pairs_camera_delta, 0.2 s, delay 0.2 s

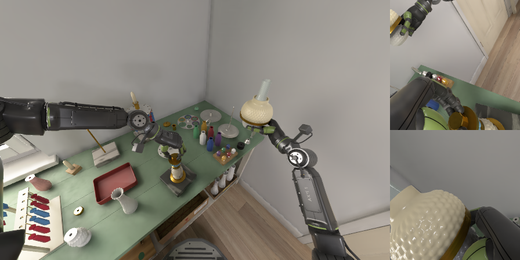R 259 -36 587, -82 -31 49, 57 -56 60, 72, tips 14 5 124, 22 92 125, 6 93 125, -10 43 56, -22 41 51. L -87 113 558, 0 74 67, -100 7 -7, 20, tips 16 -27 124, 24 -61 125, 7 -63 125, -10 -43 56, -22 -42 51. Base. Head 1 43. Camera 667, 0 -73 -68

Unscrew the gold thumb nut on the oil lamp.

R: position x=+0 y=-1 z=-1 rotation rx=+0.0 ry=+0.1 rz=-0.1 grip=-16 thumb thumb_x=+7 thumb_y=+56 thumb_z=-17 index index_x=-3 index_y=-31 index_z=-3 middle middle_x=+2 middle_y=-31 middle_z=-6 ring ring_x=-1 ring_y=-1 ring_z=+0 little little_x=+0 little_y=+0 little_z=+0 | L: position x=+1 y=+0 z=+0 rotation rx=+0.2 ry=-11.2 rz=-10.5 grip=-15 thumb thumb_x=+1 thumb_y=-15 thumb_z=-4 index index_x=-2 index_y=+8 index_z=-3 middle middle_x=-1 middle_y=+9 middle_z=-4 ring ring_x=+0 ring_y=+1 ring_z=+0 little little_x=+1 little_y=+1 little_z=+0 | base forward=+0 left=+0 turn_left=+0.0 | head pan=+0.0 tilt=-0.1
